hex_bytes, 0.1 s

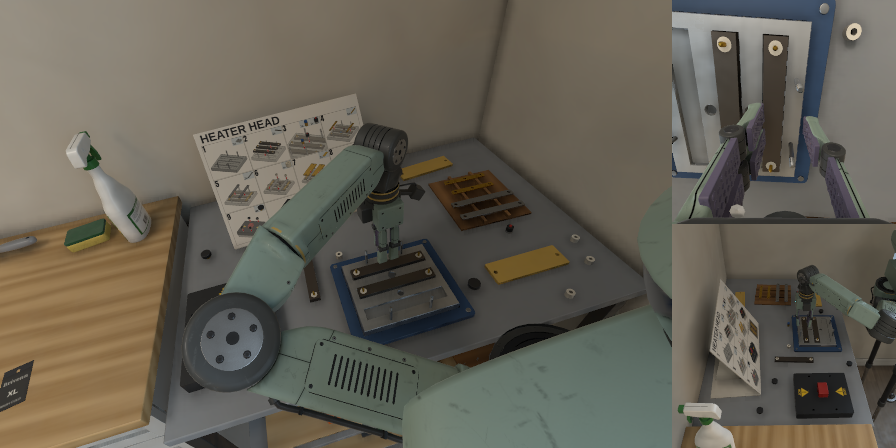R 42 530 467, 0 100 0, -31 0 95, 37. Base. Camera 1459, -8 69 72, 99 11 0

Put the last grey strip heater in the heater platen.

87D8BF7EE7FC7FB6B2B1F800800800
